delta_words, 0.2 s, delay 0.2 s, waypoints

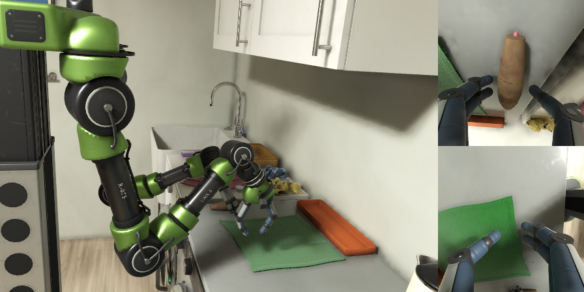R 136 513 956, 0 100 0, -99 0 -16, 33, tips 0 -26 146, 12 25 146, -12 25 146. L 83 590 1287, 44 89 12, -27 0 96, 60, tips 0 39 145, 12 -38 147, -12 -38 147. Base. Camera 1466, 2 27 96, 100 -7 0

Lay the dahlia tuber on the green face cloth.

R right 0 tipaway 0 open 1t500500500i500500500m500500500 L down 1 tipaway 0 close 10t500495500i500505500m500505500 B500500500
